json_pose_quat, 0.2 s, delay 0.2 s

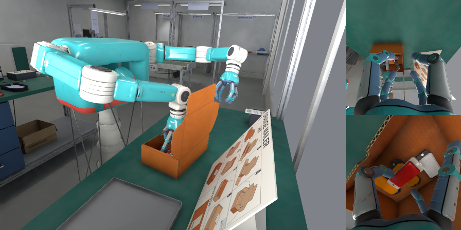R 464 -31 54, 0 1 -100, 100 4 0, 52, tips 0 -32 113, 96 0 109, 0 33 113, -97 0 108. L 549 211 208, 1 -44 -90, 70 65 -31, 50, tips 0 32 123, 32 0 123, 0 -32 123, -32 0 123. Base. Camera 857 -648 475, -52 77 -37, 82 57 5
{"right": {"position": [0.464, -0.031, 0.054], "rotation": [0.003, -0.694, -0.720, -0.001], "gripper": 0.052, "thumb": [0.000, -0.032, 0.113], "index": [0.096, 0.000, 0.109], "middle": [0.000, 0.033, 0.113], "ring": [-0.097, 0.000, 0.108]}, "left": {"position": [0.549, 0.211, 0.208], "rotation": [0.089, 0.364, 0.904, -0.205], "gripper": 0.050, "thumb": [0.000, 0.032, 0.123], "index": [0.032, 0.000, 0.123], "middle": [0.000, -0.032, 0.123], "ring": [-0.032, 0.000, 0.123]}, "base": [0.000, 0.000, 0.000]}

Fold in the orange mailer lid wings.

{"right": {"position": [0.452, -0.064, 0.131], "rotation": [0.007, -0.626, -0.780, -0.018], "thumb": [0.000, -0.033, 0.113], "middle": [0.000, 0.033, 0.114], "ring": [-0.097, 0.000, 0.109]}, "left": {"index": [0.031, 0.000, 0.122]}}
